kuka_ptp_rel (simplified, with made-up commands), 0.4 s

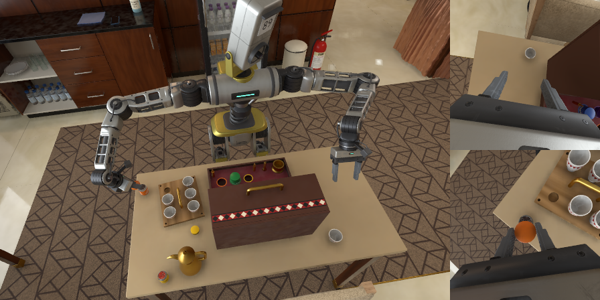R joints 86 89 -112 76 -72 91 -157, 248 -542 110, -36 30 -88, 64 77 0, 42. L joints 87 75 -82 117 -107 72 40, 473 314 259, 48 -4 -87, -9 -100 0, 70. Torso joints 449. Base. Camera 950 -186 1105, -64 6 -77, 16 99 -5

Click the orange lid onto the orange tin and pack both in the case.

R: PTP_REL {A1 -3.74, A2 0.44, A3 -2.22, A4 2.89, A5 1.06, A6 -6.35, A7 0.48}
R: GRIP(31.6)
